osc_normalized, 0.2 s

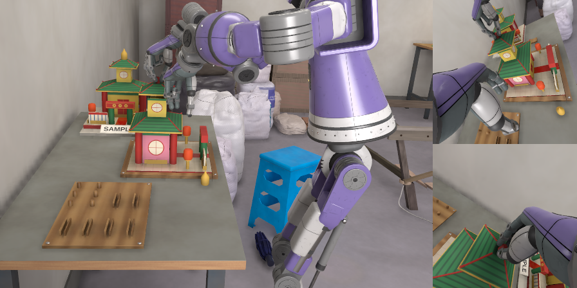R 506 -63 1058, 2 2 -100, 99 14 3, 4, tips 15 37 124, 24 55 126, 6 58 125, -10 43 56. L 392 169 1028, 0 0 -100, -64 77 0, 64, tips 15 -7 124, 24 -86 126, 7 -86 125, -10 -40 66. Base. Camera 205 1343 1346, 7 -94 -33, -99 -9 5

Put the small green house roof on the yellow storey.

[-0.001, 0.000, -0.054, 0.000, 0.000, 0.000, 1.00, 0.000, 0.000, 0.000, 0.000, 0.000, 0.000, 0.000, 0.000, 0.000, 0.000, 0.000, 0.000, 0.000, 0.000, 0.000, 0.000, 0.000, 0.000, -0.33, 0.000, 0.000, 0.000, 0.000, 0.000, 0.000, 0.000, 0.000, 0.000, 0.000, 0.000, 0.000, 0.000, 0.000, 0.000]
